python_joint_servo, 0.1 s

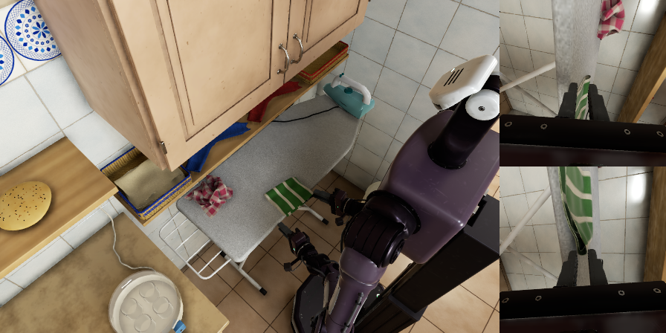R joints -16 23 -62 83 57 7 -61, 360 -98 909, 96 10 -26, 26 -1 97, 15. L joints -12 31 -65 85 52 7 -55, 373 114 909, 94 -22 -25, 26 0 97, 15. Torso joints 944. Base. Camera 51 623 2140, 40 -42 -81, -74 -67 -2
right.servo_j([-0.280, 0.403, -1.074, 1.444, 1.001, 0.125, -1.057])
right.gripper.move(0.015)
left.servo_j([-0.208, 0.542, -1.126, 1.475, 0.915, 0.129, -0.960])
left.gripper.move(0.015)
torso.move(0.944)
base.move(0.000, 0.000, 0.000)

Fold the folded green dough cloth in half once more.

right.servo_j([-0.281, 0.391, -1.074, 1.432, 1.015, 0.135, -1.061])
right.gripper.move(0.032)
